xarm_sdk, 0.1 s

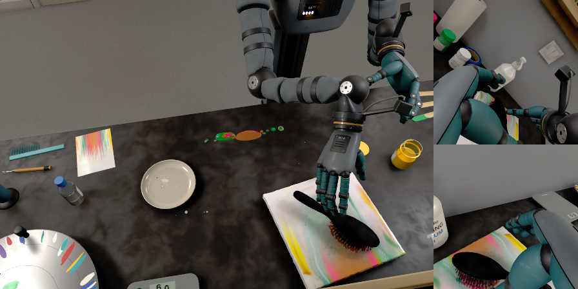R 628 -73 169, 45 23 -86, 66 -74 15, 96, tips 15 -12 123, 22 106 124, 4 107 126, -13 107 122, -28 104 102. L 453 46 255, 61 -79 -12, -78 -62 9, 96, tips 15 12 123, 21 -106 124, 4 -106 125, -13 -107 122, -28 -104 102. Camera 903 -380 841, -56 4 -83, 14 99 -5
right.set_servo_cartesian([628.5, -73.3, 168.6, 170.1, -28.9, 46.7])
right.set_gripper_position(850)
right.move_thumb(14.9, -12.3, 122.7)
right.move_index(21.5, 105.7, 124.2)
right.move_middle(3.5, 106.6, 125.9)
right.move_ring(-12.5, 106.8, 121.7)
right.move_little(-28.2, 104.2, 102.3)
left.set_servo_cartesian([452.9, 45.7, 255.5, 142.2, -81.5, -14.3])
left.set_gripper_position(850)
left.move_thumb(15.0, 12.0, 123.1)
left.move_index(21.1, -105.6, 124.2)
left.move_middle(4.0, -106.2, 125.3)
left.move_ring(-12.6, -106.9, 121.5)
left.move_little(-28.1, -104.4, 102.2)

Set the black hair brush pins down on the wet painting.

right.set_servo_cartesian([608.9, -76.3, 181.7, 170.4, -28.8, 46.5])
right.move_thumb(14.9, -12.3, 123.5)
right.move_index(21.4, 105.0, 124.5)
right.move_middle(3.6, 106.8, 125.9)
right.move_ring(-12.5, 107.1, 121.8)
right.move_little(-28.1, 103.6, 102.5)
left.set_servo_cartesian([453.2, 46.0, 255.3, 142.5, -81.5, -14.6])
